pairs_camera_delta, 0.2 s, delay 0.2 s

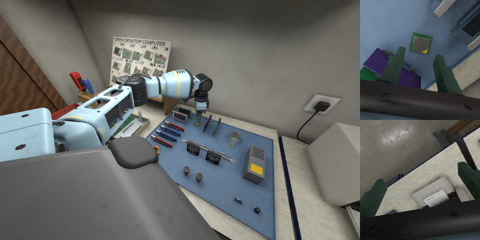R 402 233 -100, 0 75 66, -66 -50 56, 110. L 106 -15 693, 0 75 66, 2 -66 75, 44. Base. Head 49 41. Camera 510, 0 -75 -66

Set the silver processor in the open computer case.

R: position x=+0 y=+0 z=+0 | L: position x=-1 y=+31 z=+28 rotation rx=-0.1 ry=+0.2 rz=-0.3 | base forward=+0 left=+0 turn_left=+0.0 | head pan=-0.1 tilt=+0.0
